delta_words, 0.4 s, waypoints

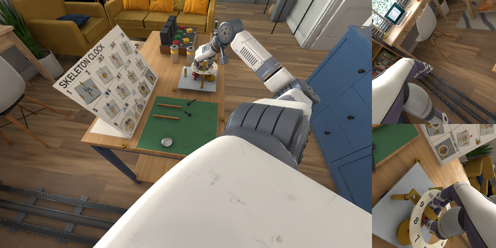R 91 431 645, 17 92 36, -98 13 14, 11, tips 15 33 124, 24 58 125, 6 60 125, -10 43 56, -22 42 51. L -477 245 113, 0 100 0, 78 0 -62, 96, tips 15 12 123, 21 -106 124, 4 -106 125, -13 -107 122, -28 -104 102. Base. Head -52 55. Camera 538, 0 82 57, 100 0 0

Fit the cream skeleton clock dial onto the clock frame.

R down 2 tipaway 0 close 11t500516495i499495498m500490495r500500500l500500500 L right 0 B500500500
